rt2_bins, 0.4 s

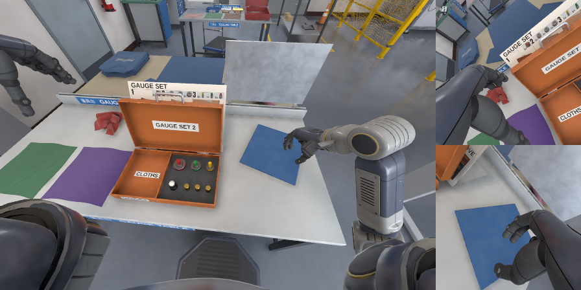R 418 -221 187, 0 0 -100, 95 32 0, 43, tips 15 18 125, 24 76 126, 6 76 125, -10 40 66, -21 39 60. L 368 396 414, 0 0 -100, -100 0 0, 96, tips 15 12 123, 21 -106 124, 4 -106 125, -13 -107 122, -28 -104 102. Base. Head 5 52. Camera 108 4 606, 61 6 -79, 9 -100 0

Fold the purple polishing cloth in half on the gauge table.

0 128 128 128 128 128 128 139 128 128 128 128 128 128 128 128 128 128 128 128 128 128 128 128 128 128 128 128 128 0 128 128 128 128 128 128 128 128 128 128 128 128 128 128 128 123 162 128 128 128
